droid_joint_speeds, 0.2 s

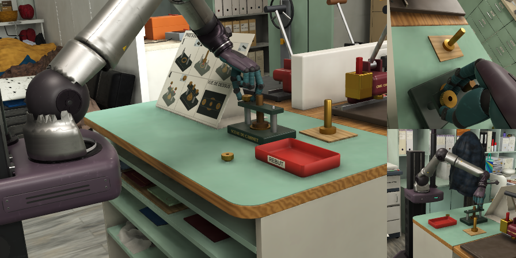R joints -12 48 38 74 -67 79 114, 601 234 106, 0 0 -100, 64 -77 0, 25, tips 15 26 125, 24 66 126, 7 67 126, -10 40 66, -22 39 59. Torso joints 621. Camera -53 -908 382, 38 89 -27, 91 -41 -7

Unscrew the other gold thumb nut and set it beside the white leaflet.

[0.34, -0.26, 0.16, 0.54, -0.29, -0.81, -0.72, 0.91, 0.006, 0.039, -0.013, -0.004, -0.011, -0.008, -0.005, -0.012, -0.008, 0.000, 0.000, 0.000, 0.000, 0.000, 0.000, 0.000]
